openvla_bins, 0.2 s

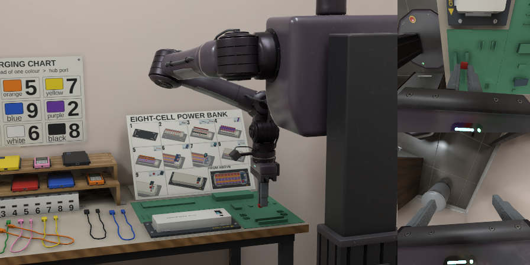R 504 24 2046, 1 98 18, -66 -13 74, 110. L 186 200 1732, 1 98 19, -18 -18 97, 13. Base. Camera 576, -1 -98 -18

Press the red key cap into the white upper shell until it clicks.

128 128 128 128 128 128 255 93 129 120 128 122 127 0 128 128 128
